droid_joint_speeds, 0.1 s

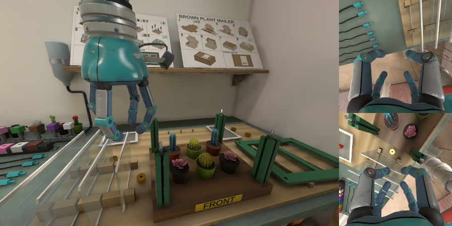R joints 113 28 -91 106 -78 70 118, 362 11 1030, 14 1 -99, -94 33 -13, 35, tips 0 -24 123, 24 0 123, 0 24 123, -24 0 123. L joints 95 77 -83 132 -76 80 11, 337 251 1041, 0 0 -100, 48 -88 0, 61, tips 0 38 123, 37 0 123, 0 -37 123, -37 0 123. Torso joints 470. Base. Camera 167 -21 1109, 93 -22 -29, -23 -97 0

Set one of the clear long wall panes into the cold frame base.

[-0.09, -0.83, 0.02, -1.44, 0.33, 0.19, 0.12, 0.72, 0.000, 0.000, 0.000, 0.000, 0.000, 0.000, 0.000, 0.000, 0.000, 0.000, 0.000, 0.000, 0.00, 0.01, 0.00, 0.00, 0.00, 0.00, 0.00, 0.51, 0.000, 0.000, 0.000, 0.000, 0.000, 0.000, 0.000, 0.000, 0.000, 0.000, 0.000, 0.000, 0.000, 0.000, 0.000, 0.00]
